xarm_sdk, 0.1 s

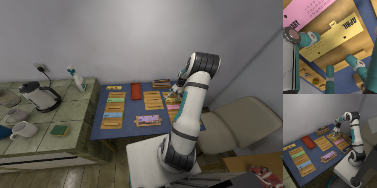R 528 -300 76, -1 1 -100, 99 -16 -1, 64, tips 0 -40 146, 113 -37 129, 24 32 146, -23 33 146, -106 -34 136. Base. Camera 17 166 844, 62 -16 -77, -24 -97 0
arm.set_servo_cartesian([527.6, -300.3, 75.8, -179.4, -0.6, 80.9])
arm.set_gripper_position(346)
arm.move_thumb(0.0, -40.5, 146.3)
arm.move_index(113.3, -36.9, 128.7)
arm.move_middle(23.8, 32.2, 146.5)
arm.move_ring(-23.5, 32.6, 146.2)
arm.move_little(-105.5, -34.1, 135.7)
base.move(0.0, 0.0, 0.0)

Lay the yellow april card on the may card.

arm.set_servo_cartesian([530.6, -305.5, 59.6, -179.8, -0.3, 80.9])
arm.set_gripper_position(348)
arm.move_thumb(0.0, -40.9, 146.4)
arm.move_index(112.9, -36.4, 129.1)
arm.move_middle(23.4, 32.6, 145.8)
arm.move_ring(-23.4, 32.6, 146.2)
arm.move_little(-109.3, -35.7, 132.2)
